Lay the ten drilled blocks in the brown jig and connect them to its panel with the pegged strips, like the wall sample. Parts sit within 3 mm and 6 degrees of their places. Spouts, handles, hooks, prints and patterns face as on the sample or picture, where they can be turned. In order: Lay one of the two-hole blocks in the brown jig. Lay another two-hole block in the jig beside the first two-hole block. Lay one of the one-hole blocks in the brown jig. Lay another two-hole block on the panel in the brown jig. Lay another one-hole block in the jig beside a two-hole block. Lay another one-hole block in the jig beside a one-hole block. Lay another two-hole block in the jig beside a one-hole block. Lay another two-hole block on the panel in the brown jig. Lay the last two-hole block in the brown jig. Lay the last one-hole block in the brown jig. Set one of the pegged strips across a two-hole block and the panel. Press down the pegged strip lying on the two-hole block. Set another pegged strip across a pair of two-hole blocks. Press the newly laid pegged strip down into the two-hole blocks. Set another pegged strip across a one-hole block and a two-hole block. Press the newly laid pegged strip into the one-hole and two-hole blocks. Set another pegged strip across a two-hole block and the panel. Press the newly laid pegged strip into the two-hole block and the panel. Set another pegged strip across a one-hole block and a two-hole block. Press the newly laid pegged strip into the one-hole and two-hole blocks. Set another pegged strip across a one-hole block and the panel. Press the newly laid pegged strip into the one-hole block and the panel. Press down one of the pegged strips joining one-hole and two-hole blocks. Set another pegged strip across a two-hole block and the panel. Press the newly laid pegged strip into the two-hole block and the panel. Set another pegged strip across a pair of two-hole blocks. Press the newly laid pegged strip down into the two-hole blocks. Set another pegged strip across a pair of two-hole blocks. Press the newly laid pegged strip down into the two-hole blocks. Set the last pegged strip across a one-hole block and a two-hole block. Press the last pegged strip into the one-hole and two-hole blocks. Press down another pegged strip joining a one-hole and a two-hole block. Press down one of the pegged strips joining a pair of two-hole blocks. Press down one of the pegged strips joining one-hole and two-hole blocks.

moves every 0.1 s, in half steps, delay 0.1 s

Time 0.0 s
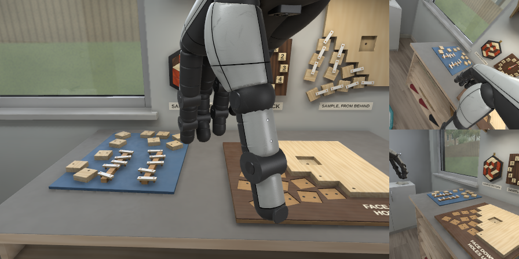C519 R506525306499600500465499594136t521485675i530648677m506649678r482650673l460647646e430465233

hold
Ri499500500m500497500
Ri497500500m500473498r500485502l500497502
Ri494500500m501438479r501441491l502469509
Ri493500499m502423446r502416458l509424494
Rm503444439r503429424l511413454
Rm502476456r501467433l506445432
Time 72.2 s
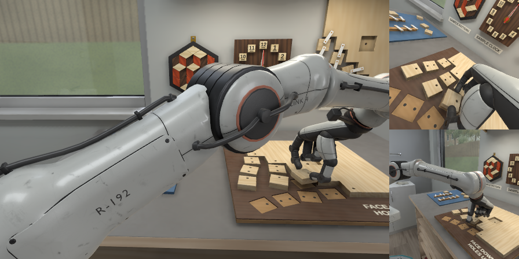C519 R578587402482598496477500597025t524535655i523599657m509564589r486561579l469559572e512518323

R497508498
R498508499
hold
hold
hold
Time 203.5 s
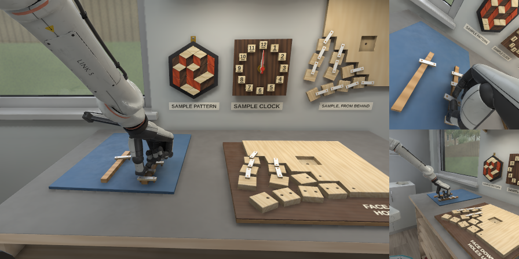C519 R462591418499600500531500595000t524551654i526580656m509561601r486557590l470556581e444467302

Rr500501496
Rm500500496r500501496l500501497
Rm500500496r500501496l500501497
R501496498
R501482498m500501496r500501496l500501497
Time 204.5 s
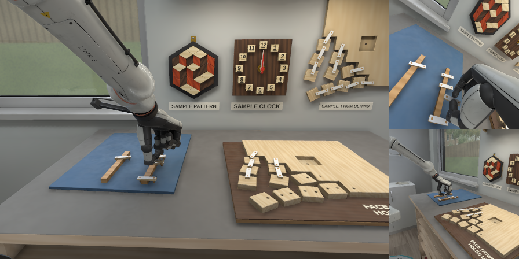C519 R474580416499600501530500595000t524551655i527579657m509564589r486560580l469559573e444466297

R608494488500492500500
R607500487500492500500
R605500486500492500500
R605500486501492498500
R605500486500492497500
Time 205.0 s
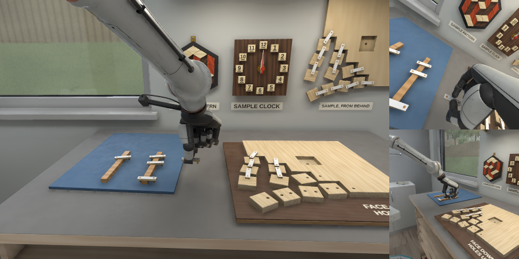C519 R502580414497600501523500597000t524551655i527579657m509564589r486560580l469560573e453468303

R608500485500492497500
R607500487500492500500
R605500486500490500500
R607498487501490498500
R604498487501490498500
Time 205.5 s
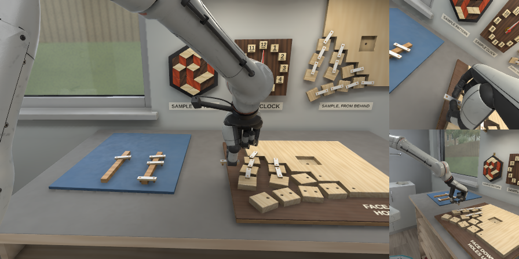C519 R532580410497600501514500599000t524551655i527579657m509564589r486560580l469560573e468473310

R604500487501490498500
R604500487500490500500
R605500486500490500500
R605498486501488498500
R604498487501488498500
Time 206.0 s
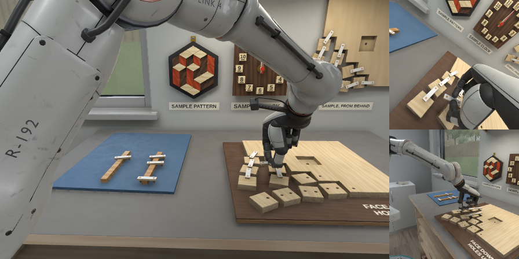C519 R558580408496600501504499600000t524551655i527579657m509564589r486560580l469560573e483482316

R603500489500488500500
R597504490500490500500
R587508489501490498500
R560512491
R534516496501496498500
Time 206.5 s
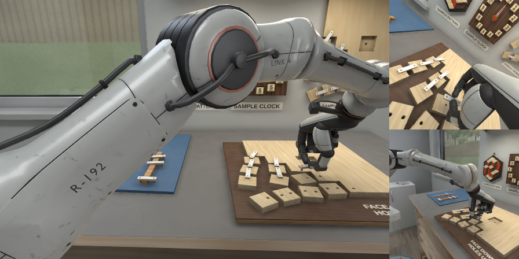C519 R585582405496600501493499600000t524551655i527579657m509564589r486560580l469560573e506505321

R513510500
hold
hold
hold
R498498499
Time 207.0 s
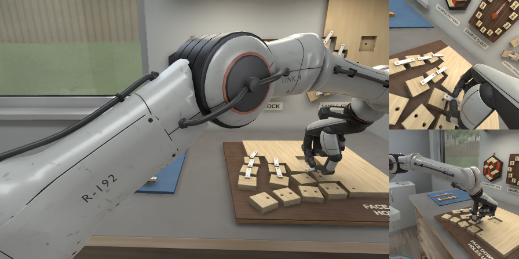C519 R587583405497600501492499600000t524551655i527579657m509564589r486560580l469560573e507508321

hold
hold
R496496499
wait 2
R498498499
hold
R498504499
R500512500499500502500
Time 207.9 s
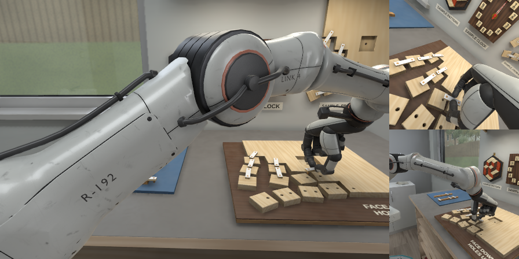C519 R587583405497600501492499600000t524551655i527579657m509564589r486560580l469560573e507508321

R500516500
R498512499
R497508498
R498506499
R498506499
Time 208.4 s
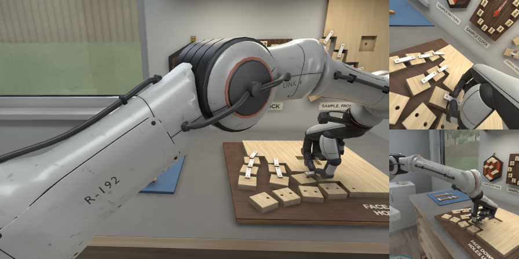C519 R587586405496600500492499600000t524551655i527579657m509564589r486560580l469560573e508510322

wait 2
Rt501503499i500497499
Rt500501500i500499500
Rt500499500i500501500
Rt500498500i500502500
Rt500497500i500503500
Rt500496500i500504500
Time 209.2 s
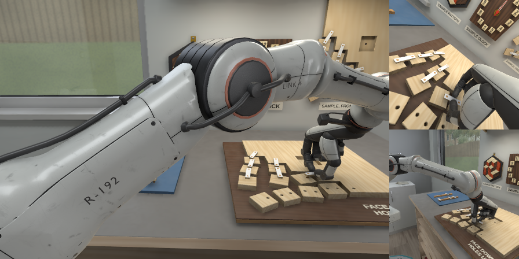C519 R587587405496600500492499600001t524549655i526581657m509564589r486560580l469560573e508510322

hold
Rt500500499i499503500m500498507r500497504l500500503
Rt500502500m500497510r500498509l501497507
Rm499498512r500500507l500498504
R500492497m499500509r500500504l501497507
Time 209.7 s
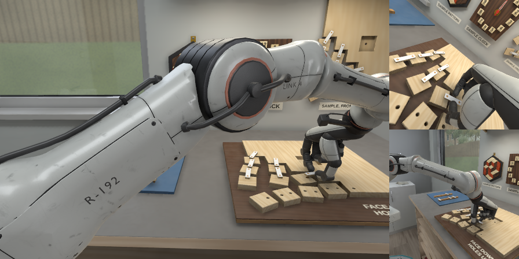C519 R587587405496600500492499600004t524548654i526585657m509561597r486557586l469558577e508510322

R502484497m500500503r500500503l501499505
R511482489497500500500i500499499m500501503l501499505
R526490477493500499500r500500503
R527500478493500499500m500501503r500500503l501500502
R511510489r500500503
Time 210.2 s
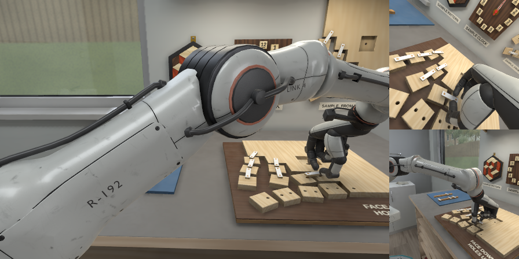C519 R590585402496600498492502600003t524548655i526585657m509562604r486558590l469556583e510512321

R500514497m500500501
R497518498498500499500r500499501
R498526496
R497526498
R498526496i499502503
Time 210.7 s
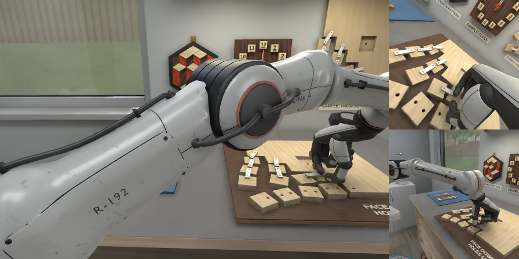C519 R592588401496600496492503600002t524548655i526583654m509562605r486557593l470556585e511515322

hold
R499516494i498503505
R500502497i498504505
R497488498i498505505
R491476498i498505504
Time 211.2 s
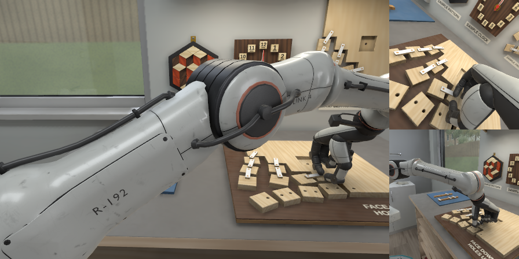C519 R592587401496600496492503600002t524549655i525583656m509562605r486557593l470556585e511515322

R472474496
R451482492i500499499
R449498491i501498498
R468508493i501498498
R488516496
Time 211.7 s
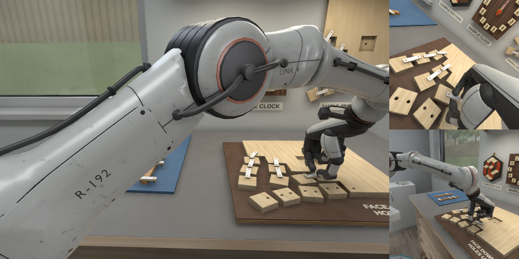C519 R583584399497600496492504600004t524548655i525586658m509562605r486557593l470556585e504503319

R497522498i500499499
R498524496
R498522496
R498524493
hold
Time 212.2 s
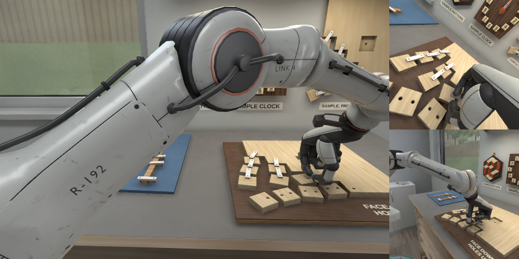C519 R583588399496600497492503600003t524549655i526584655m509562605r486557593l470556585e505503319

Ri499501503
Ri499502504
Ri499502505
R498514493
R498504496
R497494498i499503505
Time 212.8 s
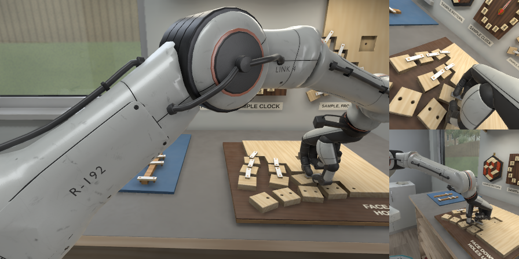C519 R583588399496600497492503600003t524549655i526584656m509562605r486557593l470556585e505503319

R497484498
R496474499498502499500t500498500i498504503
R493470502500504500500i499502499
R489474504500512500500i500500497
R484486508500526500500
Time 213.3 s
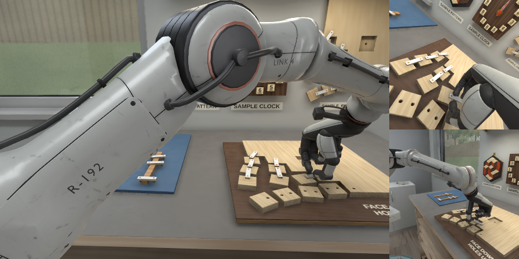C519 R582583399496600496495504600006t524547655i525588659m509562605r486557593l470556585e502500319

R481490511500536500500t500501500i501497498
R480494510498538499500
R481496511498538499500
R481496511500536497500t500501500
R480496510500536497500
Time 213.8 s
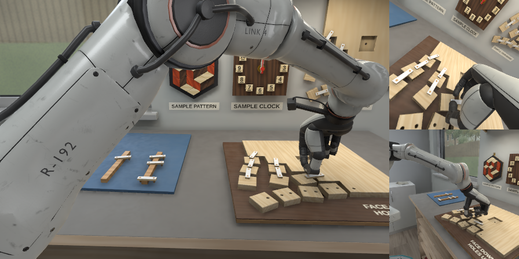C519 R577581402494600497528505596004t524548655i526585657m509562605r486557593l470556585e492489317

R480496510501538498500
R480496510501538498500
R481496508498536499500
R480496510498536499500
R481498511498538499500
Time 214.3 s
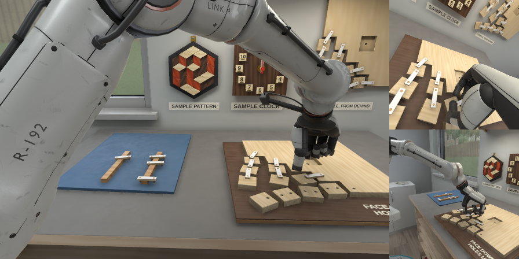C519 R573581405493600499559505580003t524548655i526585657m509562605r486557593l470556585e483483316

R479498511498538499500
R479498511498538499500
R480496510498536499500
R480498510497536498500
R480500510497538498500
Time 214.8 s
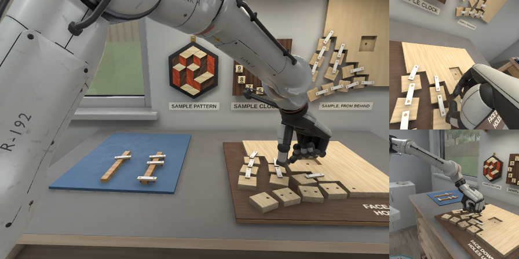C519 R568581408493600501584505555003t524548655i526585657m509562605r486557593l470556585e476480318

R480500510498538499500
R483500509497538500500
R480500510497538500500
R480502510497536500500
R481502508498538499500
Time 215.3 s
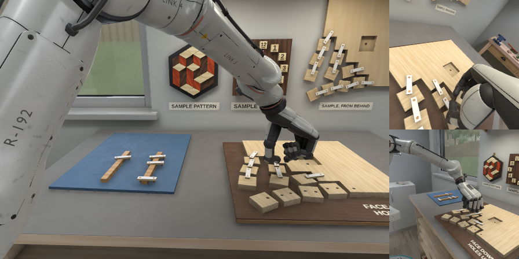C519 R563581411493600503597506522003t524548655i526585657m509562605r486557593l470556585e473481323

R481502508497538498500
R481504508496538499500
R484508508497534500500
R486514505497530500500
R492512501497522500500
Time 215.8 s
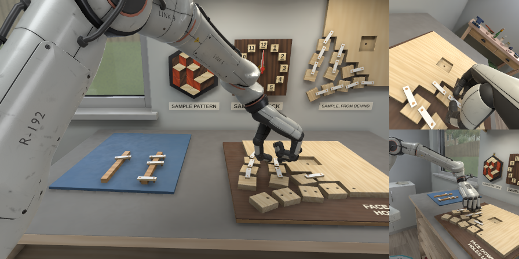C519 R559583413495600503599505488003t524548655i526585657m509562605r486557593l470556585e472485330

R494506501
R498500499500502500500
hold
hold
R498506496
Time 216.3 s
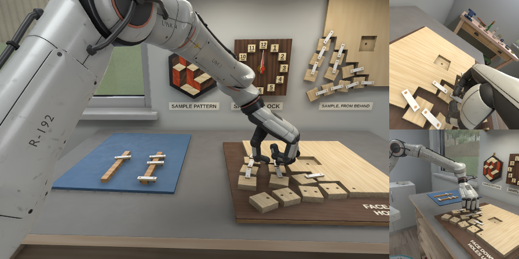C519 R558584413495600503598505481003t524548655i526585657m509562605r486557593l470556585e473486332

R498514496
R498516496
R497512498
R497510498
R497512498
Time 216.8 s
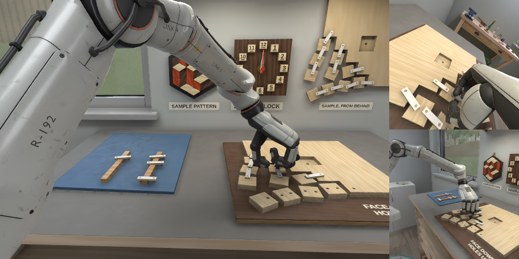C519 R558588413495600503598505481003t524548655i526585656m509562605r486557593l470556585e473486332

R497518498
R494522498499500502500i499501502
R493524499i499502503
R493520499i499503504
R494510498i499503504
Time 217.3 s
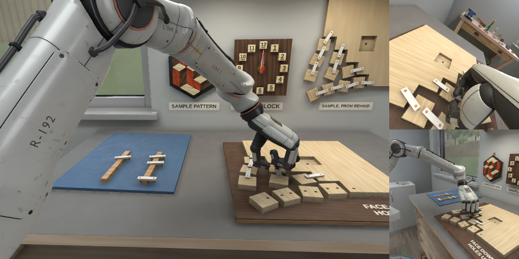C519 R558588413497600504598504481002t524549655i526583654m509562605r486557593l470556585e473487332

R495496496i498504505
R496486492
R495480483
R493486464
R489494446i500499498
